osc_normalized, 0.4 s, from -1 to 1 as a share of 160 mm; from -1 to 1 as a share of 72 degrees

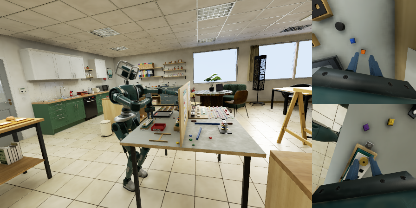R 308 -2 56, 0 0 -100, 61 80 0, 31. L 495 496 51, 0 0 -100, 96 -27 0, 30. Base. Camera 1080 -1284 492, -47 87 -19, 88 46 -7

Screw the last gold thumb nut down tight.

[0.001, -0.001, -0.002, -0.001, 0.000, 0.620, 0.43, 0.000, 0.000, 0.000, 0.000, 0.000, 0.000, 0.45, 0.000, 0.000, 0.000]
